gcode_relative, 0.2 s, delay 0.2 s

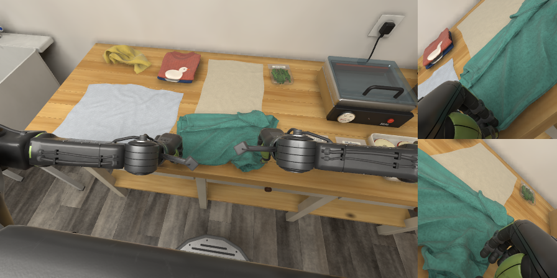R 417 -110 903, 0 -1 -100, 100 6 0, 26, tips 14 26 125, 21 67 126, 4 67 126, -13 68 122, -27 69 110. L 382 153 869, 0 -1 -100, -100 7 0, 0, tips 16 -40 125, 22 -53 126, 5 -50 126, -13 -47 122, -28 -49 110. Base. Head 8 56. Camera 106 10 1427, 55 8 -83, 14 -99 0

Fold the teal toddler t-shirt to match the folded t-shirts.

T1 G91 G1 X0.3 Y0.0 Z-15.3 A0.0 B0.0 C0.0 S26.3
